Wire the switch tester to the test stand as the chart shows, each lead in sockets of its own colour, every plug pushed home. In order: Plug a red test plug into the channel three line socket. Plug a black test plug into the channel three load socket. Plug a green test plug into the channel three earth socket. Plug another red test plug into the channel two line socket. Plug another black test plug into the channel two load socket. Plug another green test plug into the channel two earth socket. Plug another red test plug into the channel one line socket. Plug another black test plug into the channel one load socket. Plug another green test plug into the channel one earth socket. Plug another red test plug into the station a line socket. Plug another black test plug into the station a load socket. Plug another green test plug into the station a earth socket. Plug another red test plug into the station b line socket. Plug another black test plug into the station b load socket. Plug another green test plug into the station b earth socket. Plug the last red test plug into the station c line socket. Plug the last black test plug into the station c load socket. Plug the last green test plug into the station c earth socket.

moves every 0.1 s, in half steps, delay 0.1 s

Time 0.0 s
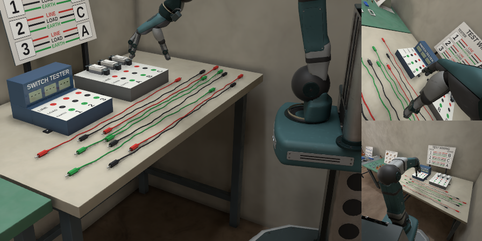C526 R476610606500600500402500522096t515488623i521606624m504606625e590541584

hold
B500500503
B500500509
B500500518
B500500528
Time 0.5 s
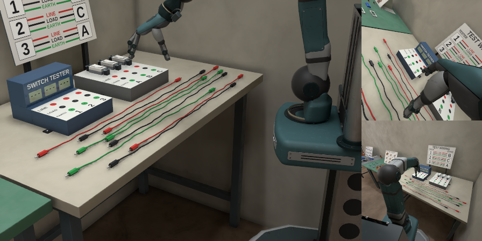C526 R475610602500600500402500520096t515488623i521606624m504606625e590541584

R500500498 B500500537
B500500545
B500500552
B500500559
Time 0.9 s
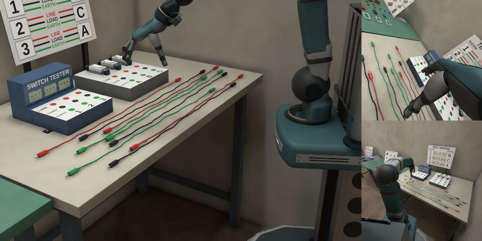C526 R473610583500600500400500506096t515488623i521606624m504606625e589541580

B500500565
B500500570
R502500498 B500500574
B500500577
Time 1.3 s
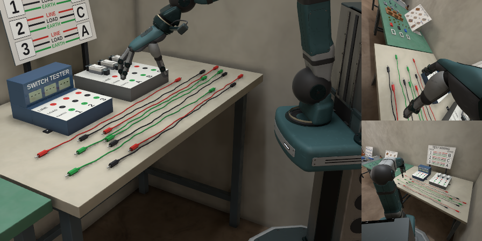C526 R475610553500600500401500485096t515488623i521606624m504606625e589541575

B500500579
B500500579
B500500580
B500500579
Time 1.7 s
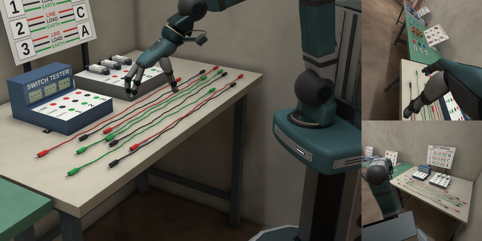C526 R486610520500600500408500461096t515488623i521606624m504606625e591541569

B500500577
B500500574
B500500570
B500500564
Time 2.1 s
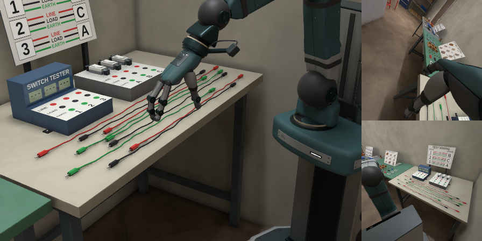C526 R503610493500600500419500441096t515488623i521606624m504606625e594541564

B500500557
R498500500 B500500551
B500500543
B500500535
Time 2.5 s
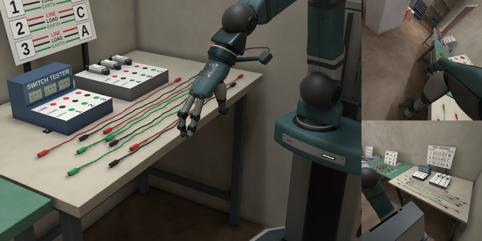C526 R517610476500600500429500429096t515488623i521606624m504606625e596541561

B500500526
R500500500 B500500518
R498500502 B500500508
B503500497
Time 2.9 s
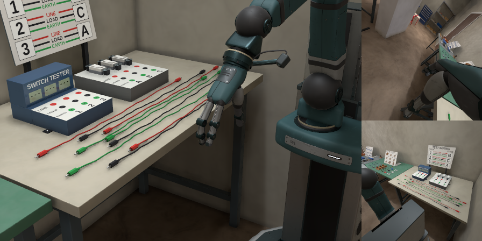C526 R523610471500600500433500425096t515488623i521606624m504606625e597541560

B510500482
B518499466
B526499451
R498500500 B532498442
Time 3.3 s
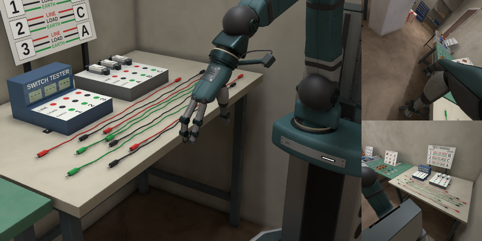C526 R509610475500600500427500432096t515488623i521606624m504606625e591541556

R498500500 B536498435
B538498432
R498500500 B538498432
B536498435
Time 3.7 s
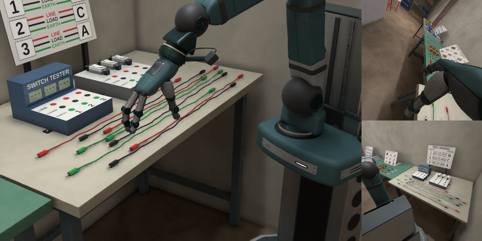C526 R477610488500600500414500448096t515488623i521606624m504606625e574541551

B531498445
B524499457
B516499472
R502498500 B507500487
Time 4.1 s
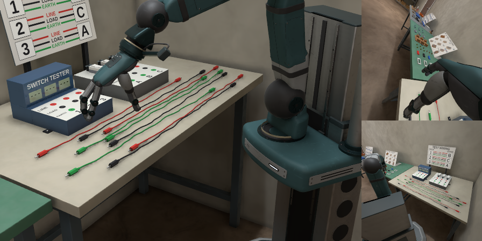C526 R458611499500600500408500461096t515488623i521606624m504606625e563541549

R504498499 B501500492
B500500483
B500500467
R496502503 B500500454
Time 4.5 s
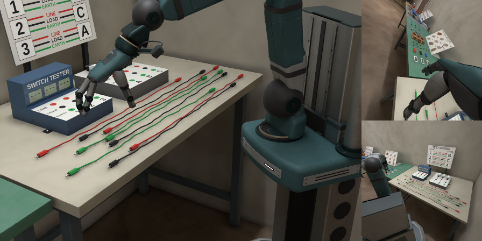C526 R455610506500600500406500466096t515488623i521606624m504606625e562541550

B500500443
B500500435
R498500500 B500500430
B500500429
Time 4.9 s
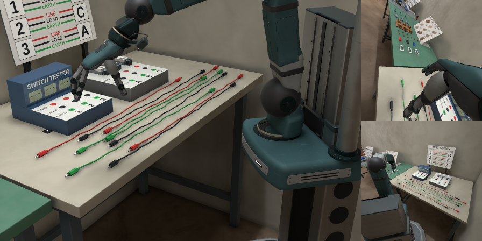C526 R447610533500600500401500485096t515488623i521606624m504606625e561541555

R500500502 B500500430
B500500435
B500500443
R500500500 B500499453
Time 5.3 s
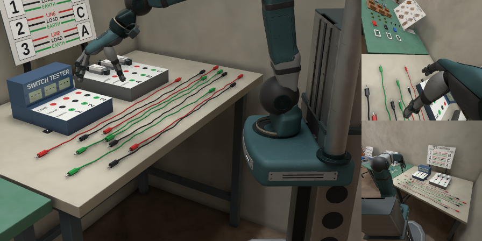C526 R445610561500600500400500505096t515488623i521606624m504606625e561541560

R500500498 B500499466
B500499481
hold
R502500498
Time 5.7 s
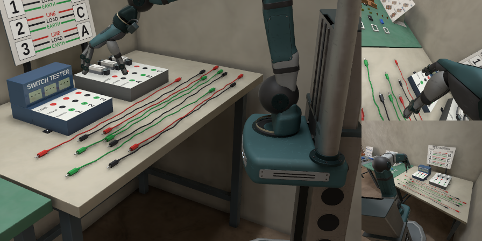C526 R445610570500600500401500511096t515488623i521606624m504606625e561541561

hold
hold
hold
B500500500
Ri498500500m500487500
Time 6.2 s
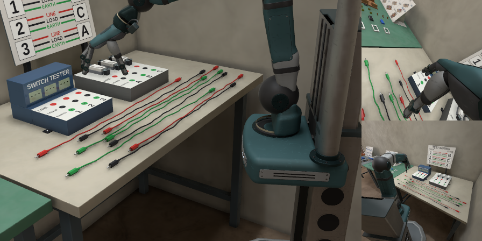C526 R445610570500600500401500511096t515488623i521606624m504606625e561541561

Ri496500500m500461491
Ri495500500m501443468
Rm502453453
Ri498500500m502476459
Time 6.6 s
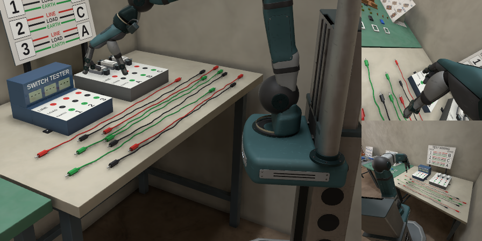C526 R445610570500600500401500511074t515488623i517605624m505550597e561541561

hold
hold
hold
R466512480494504501500t500509501i499491501
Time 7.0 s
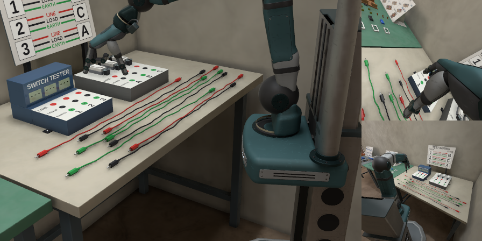C526 R445610570500600500401500511072t515488623i516605624m506544575e561541561

R431526461488508502500t500511501i499489501
R416538455486510501500t500514501i500487501
R422540454484510503500t500511497i500487492
R426546455484510503500t500511490i500487486
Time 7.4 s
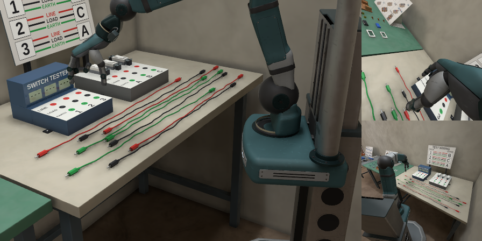C526 R429618561499599490402501518049t515503624i515589624m506544575e545545561

R426552457486510503500t501513483i501488483
R431560459486510503500i501491489
R435566462488510502500t500511490i501491495
R442574466488510502500t499502499i500499500m500500499
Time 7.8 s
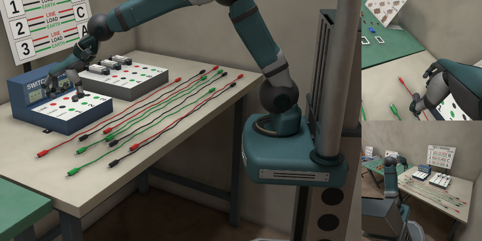C526 R414631552498598480403503525028t516516608i516575608m506544575e528552560

R449582469490508502500t500510497i501493497m500500497
R460588475492506502500t500504499i500498500m500500499
R470592483494506503500t501504499m500500501
R482590489496504503500t500498500i500499501m500500501
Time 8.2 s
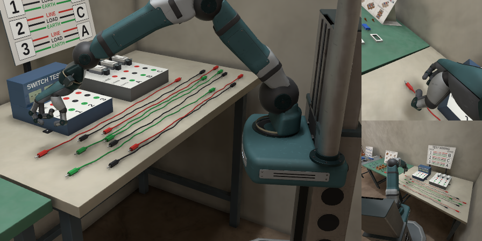C526 R405650546496597475405504530019t516523606i517571607m506544573e515561558

R491580494t500505498i501492497m500500498
R495548497t500501500i500499500m500500501
Ri500502501m500500501
hold
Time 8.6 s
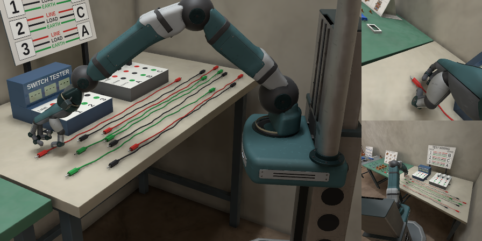C526 R403661545495596474405504530016t516525606i517568607m506544574e511566557

hold
R488518500498502500500t501504500i500495500
R476534501t501505500
R482538500
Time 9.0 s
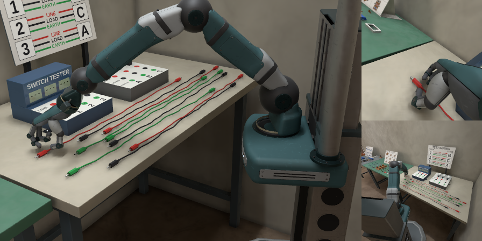C526 R401664545495596473405504531014t517527606i517567608m506544574e508569557

R494528499i501495500
R500516500i500495500
R502512502500500500500t500501500i500496501
Rt500503500i500496501
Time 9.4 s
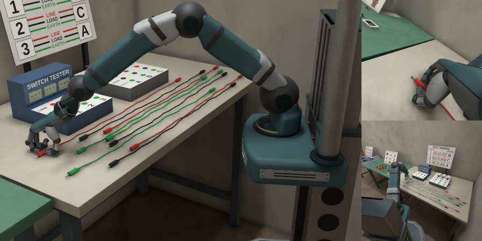C526 R399667545494596473405503531009t518529606i518562607m506544574e506571557

Rt500504500i501496501
Rt500504500
Rt499504500i500496501
Rt500501500i500499500m500500499
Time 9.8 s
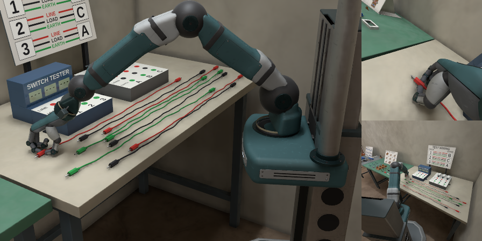C526 R399667546494596473405502531004t518532606i519558607m506544574e506571557

Rt500506497i500495497m500500497
Rt501510495i502491495
Rt501511495i502490495m500500497
R502502500t501512495i502489495m500500497
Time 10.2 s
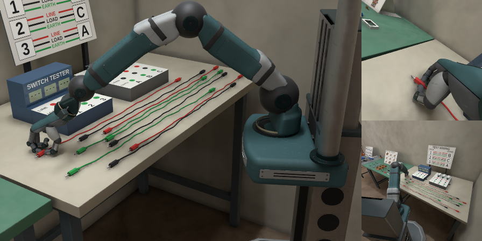C526 R400667546494596473405503531002t518534605i519557606m506544571e506571557

R503474506502498500500t501513493i502487493m500500497
R503442516507494503500i502488493m500500497
R505422536514488509500t501512495i502488494m500500497
R506424552521484512500t501507498i502492497m500500497
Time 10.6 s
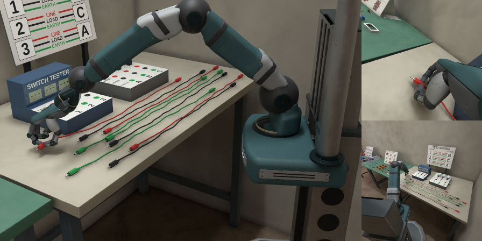C526 R400657550492597478404498526000t518535605i519557607m506544568e511566559

R508438560525482513500t500506498m500500497
R508450562527480513500i498493496m500500497
R506460564527482513500t501507497m500500497
R506468564529484513500
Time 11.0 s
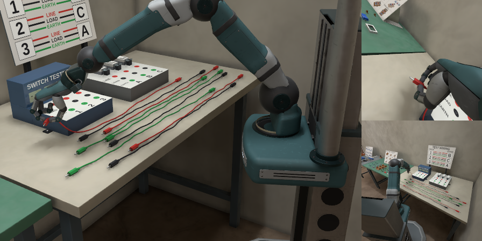C526 R402645564484599496402484511001t518535606i519556608m506544564e518559563

R508474564529484511500
R508478562531484510500
R508482562531484510500
R508484564531486510500
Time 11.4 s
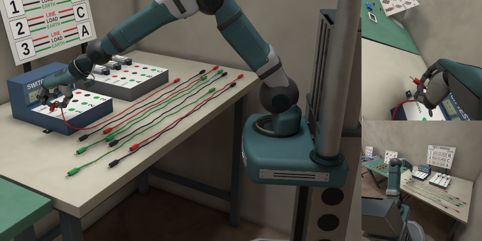C526 R403640578475595516403476494001t518535606i519556608m506544563e522556566

R508486564532488508500
R506488562532488508500
R506492560532488508500
R508494562534490508500
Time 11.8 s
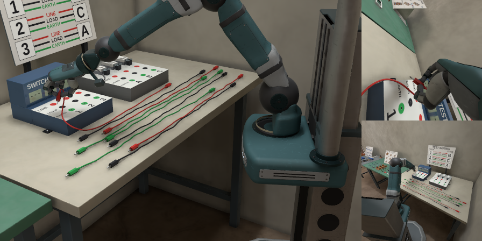C526 R404637592467587536406473478001t518535606i519556608m506544563e524555569

R508496562534490506500
R508496562534492506500
R508498560534492506500
R508500562536494505500
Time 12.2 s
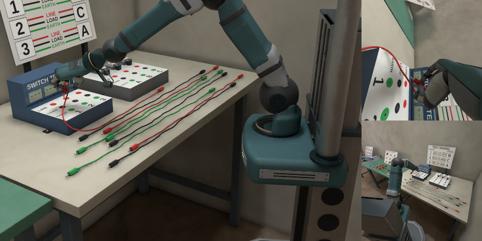C526 R406636606460574554409476465001t518535606i519556608m506544563e525555572

R506502560535494503500
R506504560535494503500
R508506560535496503500
R508508560535496503500
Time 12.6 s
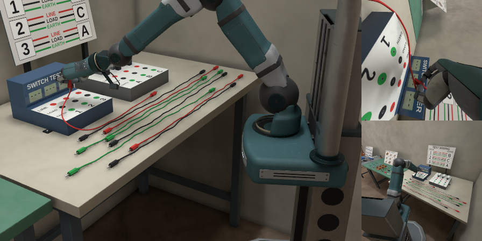C526 R407636619455556570412485456001t518535606i519556608m506544563e524557575

R506510560535498501500t500508496i501492496m500501500
R505516558535498501500
R506522552533498500500
R507528544526500499500
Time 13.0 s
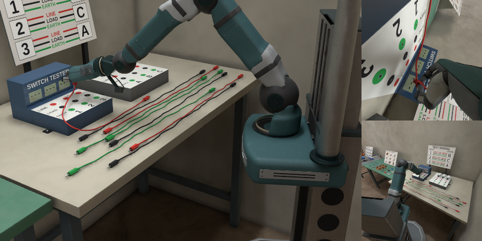C526 R408639631453536581413497451001t518535606i518556608m506545563e520561580

R503518526515500501500
hold
hold
hold
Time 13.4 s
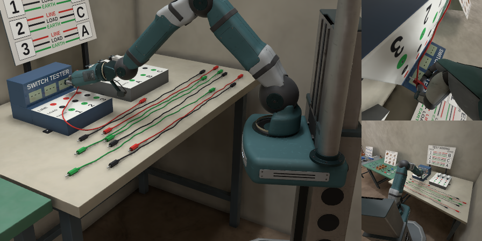C526 R408641635453531583413499451001t518535606i518556608m506545563e518562582

R500506498
R499510496
R500512498
R500510498
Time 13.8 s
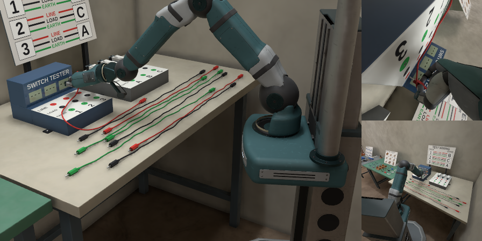C526 R408643634453531583413499451001t518535606i518556608m506545563e518563582

R500510498
R500508498
R502508498
R501510496t501510495i502490494
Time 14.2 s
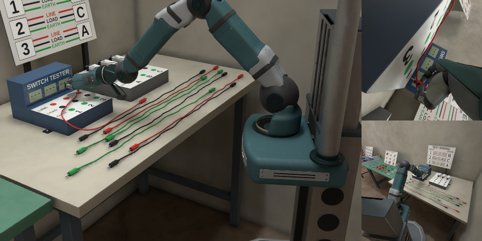C526 R408644634453531583413499451001t517535606i518557608m506545563e517564582

R501512496500500498500t502512494i502488493
R501508496t502510495i502490494
Rt502512494i501488492
Rt503514493i498486490
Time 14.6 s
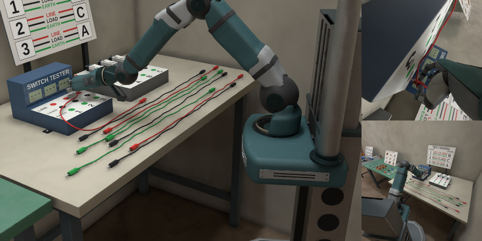C526 R408645633453531582413499450000t515535606i520557609m506545563e517564582

Rt504515492i502484490
Rt505517491i504483489
Rt505518490i504482488
R498504500500500500500t505519489i504482487
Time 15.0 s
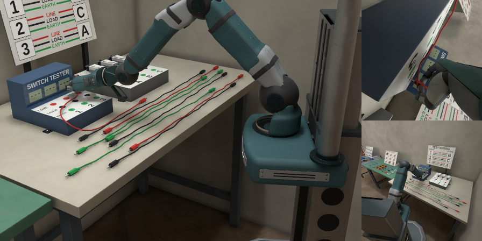C526 R408645633453531582413499450000t515535606i518556609m506545563e517564582

R500512500t505520488i505481486
R502520500500500498500i504481486
R502526500497500496500
R502526500
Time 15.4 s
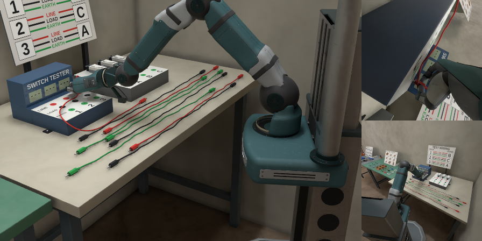C526 R409647633453532582413500450000t514536606i519557609m506545563e516565582

R500530502497500496500
R500530502
R500526502
hold
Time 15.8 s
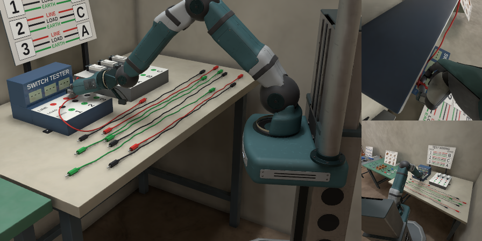C526 R409648633453532582413499451000t513536605i519557609m506545563e515565582

hold
R500512502t507519489
R500502500t506512494i503488491m500500502
R500500500t504500500i500502497m500500506
Rt503492500i499513499m500497509
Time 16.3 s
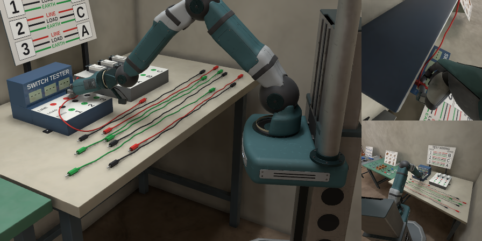C526 R409648633453534582413500451000t514535606i518557609m506545564e516565582

R502500498t502488502i498514499m500497507
R504496491t501487502i498513500m500500505
R513488481500498500500t502489501i500505500m500501503
R520482468498496500500t502493499i500501500
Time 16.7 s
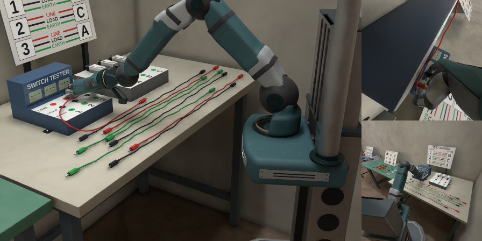C526 R410647631453534582413500450018t516524607i517571607m507543572e517563581

R528470448488496500500t501497499
R535460430476498501500t500502499i500499500
R538466425467500500500t499504500
R537478428465502499500
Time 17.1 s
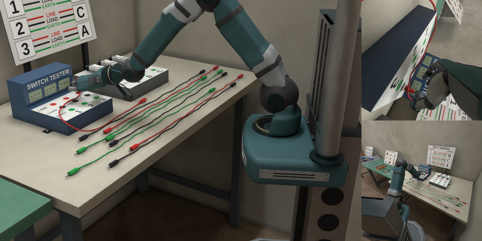C526 R416641618451543576414493449022t517520606i517571607m507543574e527554574

R533486430463504497500
R532490433463504497500
R532494433462506495500
R530496433462506495500
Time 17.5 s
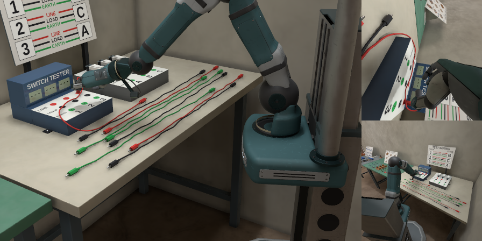C526 R424639603454563563413481455019t517523606i517571607m507543574e537548569

R530498435464506495500
R530500435464508493500
R528500435464508493500
R528502435464508493500
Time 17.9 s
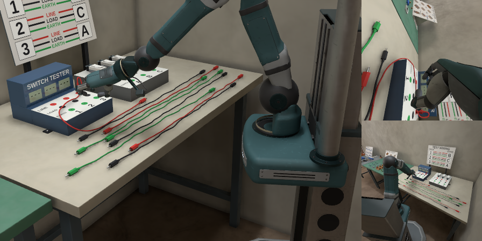C526 R431639588460580545410474466019t517523606i517571607m507543574e544545565

R528504435466510492500
R530508435466510490500
R528508433466510490500
R528510433465512489500
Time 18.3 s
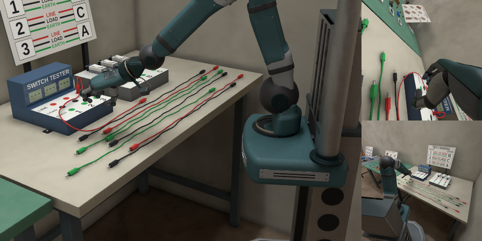C526 R438641574468591525406472480019t517523606i517571607m507543574e550544562

R530510435467512488500
R530512433467512488500
R530516433469514486500
R528518433469514486500
